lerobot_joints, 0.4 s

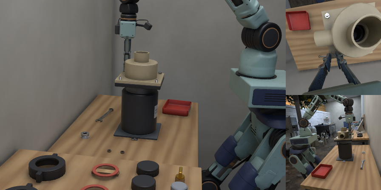R joints -20 38 -50 98 33 60 142, 515 -137 248, 0 0 -100, 5 100 0, 20. Torso joints 353. Camera 507 1360 571, -4 -96 -28, -100 3 4
{"j1.pos": -19.9, "j2.pos": 37.8, "j3.pos": -49.6, "j4.pos": 98.0, "j5.pos": 32.8, "j6.pos": 59.8, "j7.pos": 142.0, "grip.pos": 15, "t1.pos": 353.3}

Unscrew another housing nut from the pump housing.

{"j1.pos": -19.8, "j2.pos": 37.8, "j3.pos": -49.5, "j4.pos": 98.0, "j5.pos": 32.8, "j6.pos": 59.7, "j7.pos": 142.0, "grip.pos": 1, "t1.pos": 353.2}
